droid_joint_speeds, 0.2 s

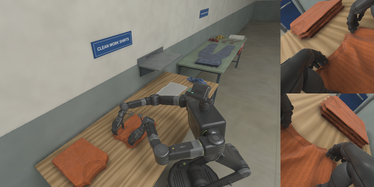R joints 86 31 -70 57 92 -61 -31, 682 -184 33, 1 2 -100, 64 77 2, 75, tips 15 2 125, 21 92 125, 4 92 125, -12 93 121, -27 92 108. L joints 91 5 -89 90 43 -93 112, 552 -69 34, 10 -18 -98, -90 -43 -1, 75, tips 15 -2 124, 21 -92 126, 4 -92 126, -13 -92 122, -28 -93 108. Torso joints 193. Base. Camera 503 842 1045, -2 -85 -53, -100 6 -5

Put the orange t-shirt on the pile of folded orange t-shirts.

[-0.08, -0.02, 0.01, -0.04, -0.02, 0.07, -0.05, 0.22, 0.000, 0.000, 0.000, 0.000, 0.000, 0.000, 0.000, 0.000, 0.000, 0.000, 0.000, 0.000, 0.000, 0.000, 0.000, -0.09, -0.01, -0.05, -0.03, -0.08, 0.06, 0.03, 0.21, 0.000, 0.000, 0.000, 0.000, 0.000, 0.000, 0.000, 0.000, 0.000, 0.000, 0.000, 0.000, 0.000, 0.000, 0.000, 0.000, 0.000, 0.000, 0.00]
